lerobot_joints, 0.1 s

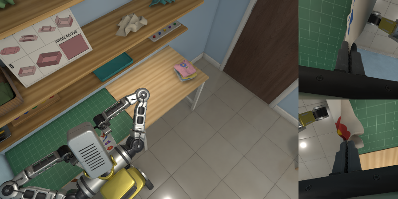R joints 133 48 -102 136 -61 84 -5, 276 -146 1097, 9 0 -100, 100 0 9, 2. L joints 116 39 -99 136 -73 82 4, 279 108 1039, 5 0 -100, -100 1 -5, 3. Torso joints 425. Base. Camera -280 -73 2303, 38 -32 -86, -68 -73 -3
{"right_j1.pos": 132.9, "right_j2.pos": 47.8, "right_j3.pos": -102.1, "right_j4.pos": 136.4, "right_j5.pos": -60.9, "right_j6.pos": 84.0, "right_j7.pos": -5.4, "right_grip.pos": 2, "left_j1.pos": 116.4, "left_j2.pos": 39.2, "left_j3.pos": -98.7, "left_j4.pos": 136.1, "left_j5.pos": -72.6, "left_j6.pos": 81.5, "left_j7.pos": 3.5, "left_grip.pos": 2, "t1.pos": 425.2, "forward.pos": 0.0, "left.pos": 0.0, "turn_left.pos": 0.0}

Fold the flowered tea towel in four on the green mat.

{"right_j1.pos": 130.5, "right_j2.pos": 47.8, "right_j3.pos": -105.1, "right_j4.pos": 138.1, "right_j5.pos": -64.5, "right_j6.pos": 81.0, "right_j7.pos": -4.8, "right_grip.pos": 0, "left_j1.pos": 113.4, "left_j2.pos": 38.6, "left_j3.pos": -101.5, "left_j4.pos": 136.9, "left_j5.pos": -77.1, "left_j6.pos": 79.6, "left_j7.pos": 4.9, "left_grip.pos": 0, "t1.pos": 426.1, "forward.pos": 0.0, "left.pos": 0.0, "turn_left.pos": 0.0}
